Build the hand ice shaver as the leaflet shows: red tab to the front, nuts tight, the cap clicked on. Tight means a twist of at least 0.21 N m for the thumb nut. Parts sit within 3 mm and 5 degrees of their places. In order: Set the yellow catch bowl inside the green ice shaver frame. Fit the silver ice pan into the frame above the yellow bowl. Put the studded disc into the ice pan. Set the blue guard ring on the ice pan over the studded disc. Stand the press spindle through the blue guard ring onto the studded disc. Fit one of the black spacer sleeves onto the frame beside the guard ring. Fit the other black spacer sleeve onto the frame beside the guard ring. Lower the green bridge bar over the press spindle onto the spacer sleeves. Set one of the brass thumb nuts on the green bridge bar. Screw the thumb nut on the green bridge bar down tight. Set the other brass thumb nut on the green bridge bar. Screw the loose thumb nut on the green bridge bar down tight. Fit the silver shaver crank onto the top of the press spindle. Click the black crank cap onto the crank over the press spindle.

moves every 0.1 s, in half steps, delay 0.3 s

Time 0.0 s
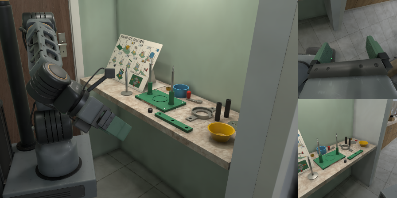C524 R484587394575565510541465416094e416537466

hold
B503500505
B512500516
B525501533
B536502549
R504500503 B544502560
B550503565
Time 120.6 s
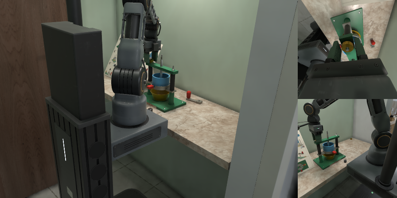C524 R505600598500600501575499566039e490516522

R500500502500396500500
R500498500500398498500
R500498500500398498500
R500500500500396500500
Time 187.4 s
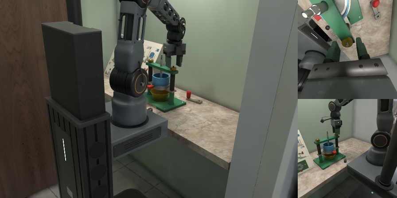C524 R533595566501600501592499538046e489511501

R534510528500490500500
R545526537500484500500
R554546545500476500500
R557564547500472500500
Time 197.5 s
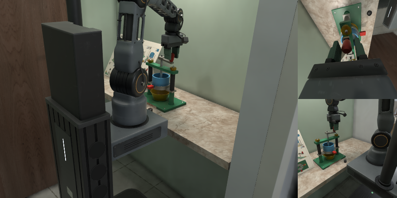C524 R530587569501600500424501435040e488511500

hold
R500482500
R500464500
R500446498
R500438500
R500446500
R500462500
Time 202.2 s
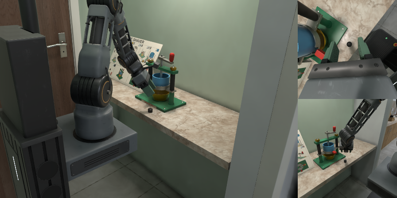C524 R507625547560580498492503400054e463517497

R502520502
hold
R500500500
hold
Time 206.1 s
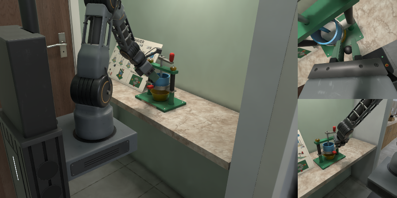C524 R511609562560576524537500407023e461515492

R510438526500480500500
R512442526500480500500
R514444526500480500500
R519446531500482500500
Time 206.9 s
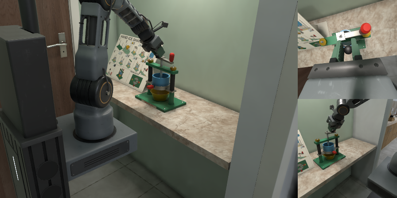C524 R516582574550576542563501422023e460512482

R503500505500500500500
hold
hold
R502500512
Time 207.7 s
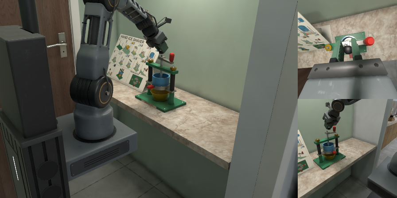C524 R520579581550576543565500424023e462513486

R500514502
R500514500
R500514500
R500508500500500502500
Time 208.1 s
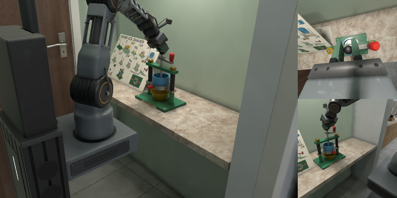C524 R521582584550576542565500424023e464515491

hold
hold
hold
R500508500
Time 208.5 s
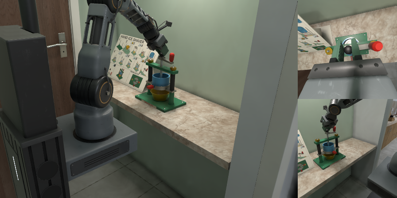C524 R521584584549576542565500424023e464515491

R500514500
R500516500
R500520500
R500522500
hold
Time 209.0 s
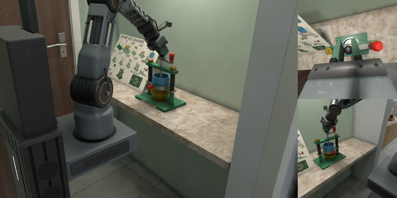C524 R521584584549576542565500424023e464515491

hold
hold
R500514500
R500506500
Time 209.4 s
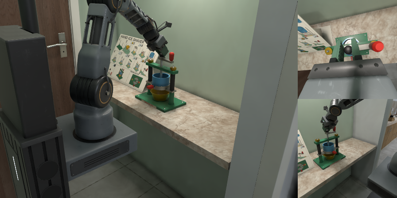C524 R521585584550575543565500424023e464515491

R500500500
R500496500
R498494500
hold
hold
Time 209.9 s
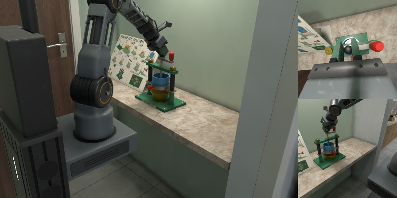C524 R521585584549576542565500424023e464515491

R500498498
hold
R500502498500502500500
R500506500500504500516
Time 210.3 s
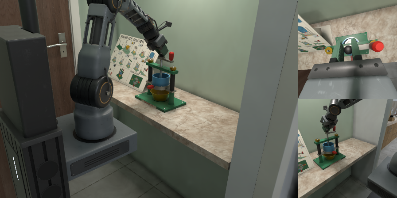C524 R521584584549576542565500424023e464515491

hold
hold
hold
hold
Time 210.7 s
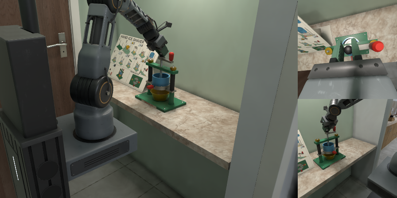C524 R521585584550576541564500423023e464515492

hold
R502498500
R502486500
R500470498
R498448498
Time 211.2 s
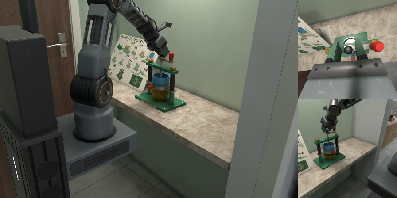C524 R521585584550576541564500423039e464515492

R494432497
R491420495
R487414490
R488420488
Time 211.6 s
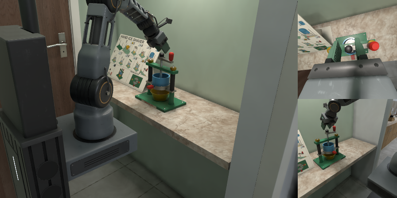C524 R521579584550576541563500423039e464514490

R489430490
R491450493
R495466495
R498484498
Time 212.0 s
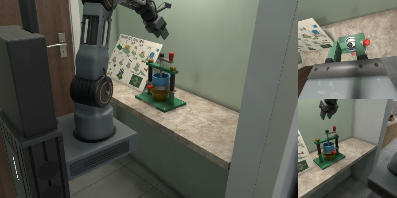C524 R519561582550576541563500423039e461513484

R500496500
hold
hold
hold
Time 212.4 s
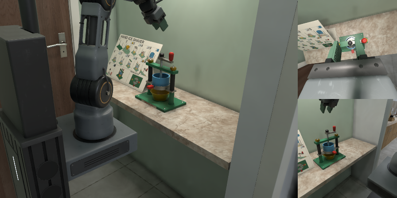C524 R517553581550576541563500423039e460512482

hold
hold
hold
hold
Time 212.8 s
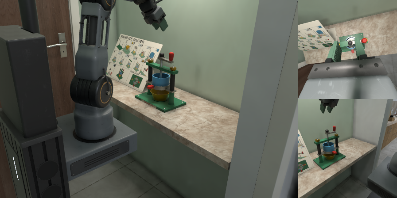C524 R517553581550576541563500423039e460512482

hold
hold
hold
hold
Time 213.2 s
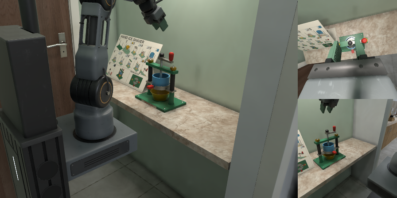C524 R517553581550576541563500423039e460512482

done
